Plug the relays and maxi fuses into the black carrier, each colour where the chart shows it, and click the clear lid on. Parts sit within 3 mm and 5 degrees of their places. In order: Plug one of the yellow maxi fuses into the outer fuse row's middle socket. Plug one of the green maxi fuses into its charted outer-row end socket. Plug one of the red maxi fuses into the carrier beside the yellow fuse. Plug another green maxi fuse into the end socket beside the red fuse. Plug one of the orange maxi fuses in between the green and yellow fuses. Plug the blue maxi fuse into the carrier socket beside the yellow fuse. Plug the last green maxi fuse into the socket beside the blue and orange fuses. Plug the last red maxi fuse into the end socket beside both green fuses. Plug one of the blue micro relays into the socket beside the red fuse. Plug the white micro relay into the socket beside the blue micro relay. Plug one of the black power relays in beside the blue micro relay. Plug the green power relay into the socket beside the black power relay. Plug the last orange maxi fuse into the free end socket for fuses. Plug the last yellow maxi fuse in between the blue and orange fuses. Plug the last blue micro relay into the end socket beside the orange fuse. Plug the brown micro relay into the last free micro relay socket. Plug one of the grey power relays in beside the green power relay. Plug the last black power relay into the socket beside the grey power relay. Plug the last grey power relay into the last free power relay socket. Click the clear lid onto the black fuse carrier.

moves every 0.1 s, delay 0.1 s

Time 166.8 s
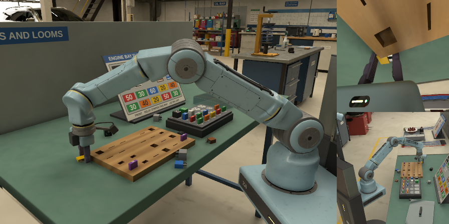C519 R437610439500600500561500421034e512528430

hold
R500493500
R500481500
R501476500500501500500
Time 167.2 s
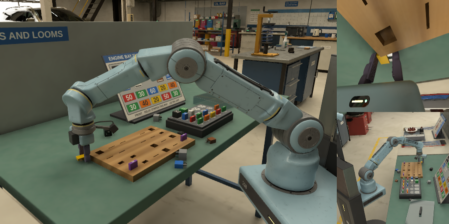C519 R437608439500600500561500421033e512528430

R503480501500502500500
R510487503500508500500
R521492505500516500500e514481492
R531493508500524500500e520476490
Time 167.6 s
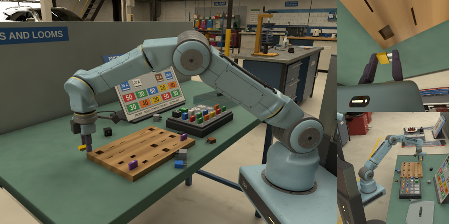C519 R440600440499600500553500415033e516523430

R537494510500529500500e524473491
R534497511500527500500e520478492
R524503508500519499500
R513512504500511499500
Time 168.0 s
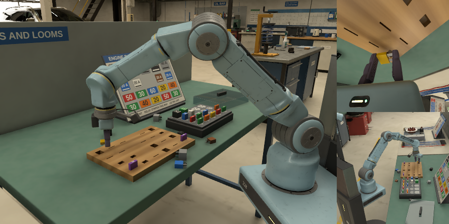C519 R454598444499600500517500401033e525512426

R505519502
R501517500
R500509500
hold
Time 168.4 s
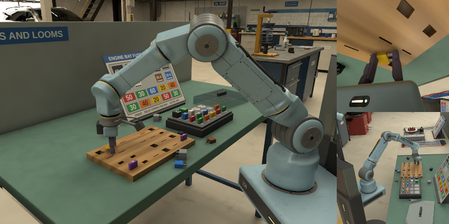C519 R456605445500600500511500401033e525513425

hold
hold
R499500500500500500510
R499500500500500500506
R500500500
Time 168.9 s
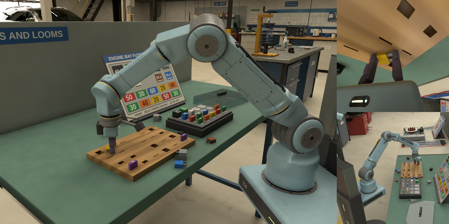C519 R456605445500600500511500401036e524513425

hold
R500500499
R500500498
R500495498500499501500
R501485499499497501500
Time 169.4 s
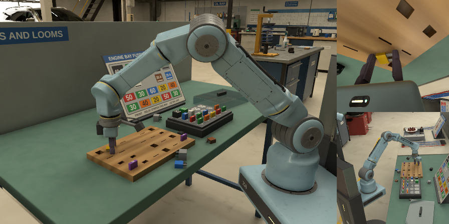C519 R456605445500600500511500401039e524513425

R501480501499490504500
R501482504499481507500
R502487506497473510500
R502491508495467512500
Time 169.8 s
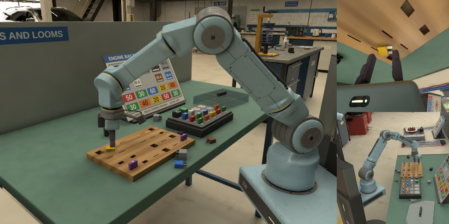C519 R456598445494600498527500404039e529508428

R502494508493465512500
R502495508492465511500
R501496508491466509500
R501496509489466508500
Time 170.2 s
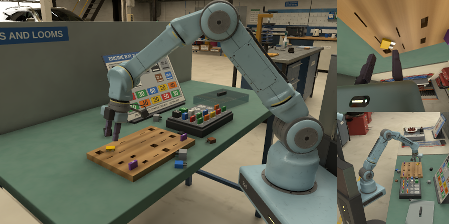C519 R457595448482597482570500429039e534502443

R501496509488465506500e496511540
R501496510486464505500e491517539
R500497509486466503500
R500498509487469502500
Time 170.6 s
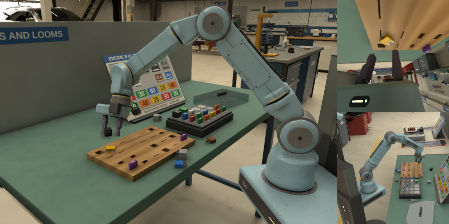C519 R458593452489590457597500475039e533506460

R500501506490477501500
R500505502494487500500
R500506498498494499500
R500504499499498499500
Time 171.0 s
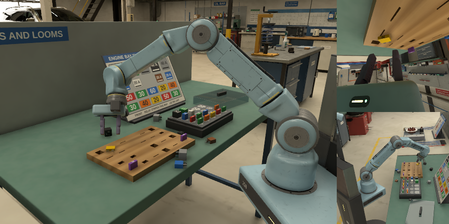C519 R458593454505582443600501509039e528515471

R500501500
hold
hold
R499507497501500500497
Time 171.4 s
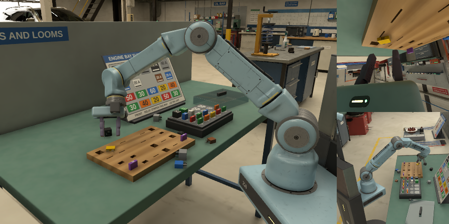C519 R458594454507582443599500511039e527516471

R499515495501501501500
R500520493
R500519493
R500514495
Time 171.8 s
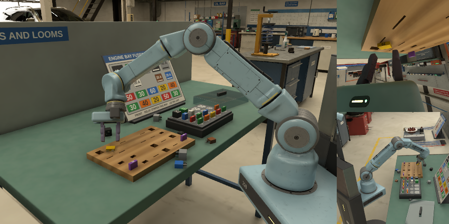C519 R458600452505582443599501510036e525518471

R500507497
R500502499500500500500
hold
R500500500
